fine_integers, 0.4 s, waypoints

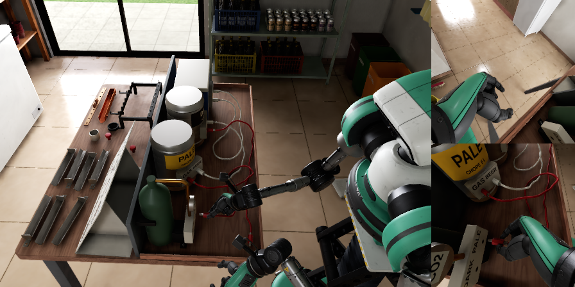R 520 -100 88, 67 26 -69, -10 -90 -43, 5, tips 15 34 124, 16 63 125, 7 45 63, -10 43 55, -22 42 50. L 487 163 163, 53 -51 -68, -33 -86 38, 28, tips 15 -17 125, 15 -76 126, 7 -44 74, -10 -40 66, -21 -39 60. Base. Camera 477 601 1080, 3 -73 -68, -100 -4 0
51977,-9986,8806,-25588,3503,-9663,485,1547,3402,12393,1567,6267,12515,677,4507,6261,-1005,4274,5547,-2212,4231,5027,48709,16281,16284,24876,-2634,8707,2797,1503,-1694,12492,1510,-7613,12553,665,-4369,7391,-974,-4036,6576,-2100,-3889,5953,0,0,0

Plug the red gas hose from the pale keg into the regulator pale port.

53715,-9573,8746,-25633,3053,-9401,0,1778,4196,12157,1681,5380,12239,675,4506,6271,-1064,4221,5611,-2160,4179,5066,48700,16285,16284,24879,-2636,8702,2766,1490,-1718,12491,1508,-7596,12551,666,-4370,7401,-978,-4038,6578,-2071,-3885,5955,3,-19,-1
